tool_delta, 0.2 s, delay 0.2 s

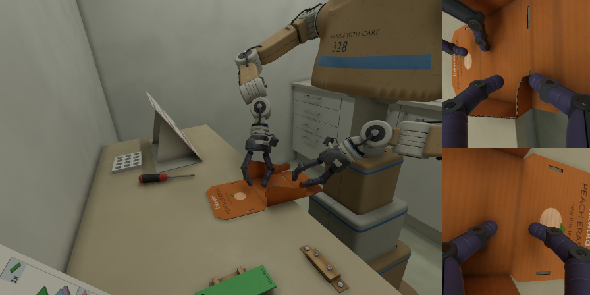R 74 398 618, -16 86 -49, -88 -35 -32, 33, tips 0 -29 147, 0 21 147. L 205 390 591, -70 67 26, 71 67 20, 27, tips 0 22 146, 0 -21 146. Base. Camera 1287, -4 40 92, 100 10 0

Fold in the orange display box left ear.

R494503511498499499501t500499502i500500500 L500500500500500500501i500500500 B500500500
